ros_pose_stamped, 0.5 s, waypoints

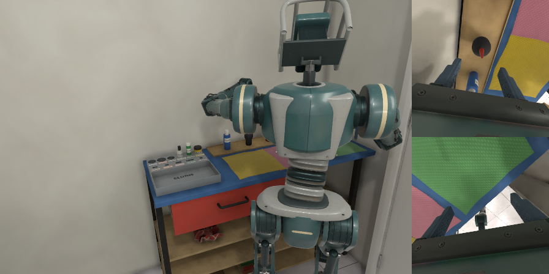R 530 -221 102, 0 0 -100, 0 -100 0, 110. L 567 285 160, -1 0 -100, -83 -55 1, 72. Base. Camera -948 68 685, 89 27 -37, 27 -96 -6
right_pose: {position: {x: 0.5300, y: -0.2207, z: 0.1024}, orientation: {x: 1.000, y: 0.000, z: 0.000, w: 0.000}}
right_gripper: {position: 0.1100}
left_pose: {position: {x: 0.5675, y: 0.2852, z: 0.1601}, orientation: {x: 0.881, y: -0.473, z: -0.003, w: 0.003}}
left_gripper: {position: 0.0718}
base: {forward: 0.0000, left: 0.0000, turn_left: 0.000}

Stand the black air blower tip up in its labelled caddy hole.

right_pose: {position: {x: 0.5297, y: -0.2208, z: 0.1027}, orientation: {x: 1.000, y: 0.000, z: 0.000, w: 0.000}}
left_pose: {position: {x: 0.5782, y: 0.2704, z: 0.0817}, orientation: {x: 0.881, y: -0.474, z: -0.001, w: 0.002}}
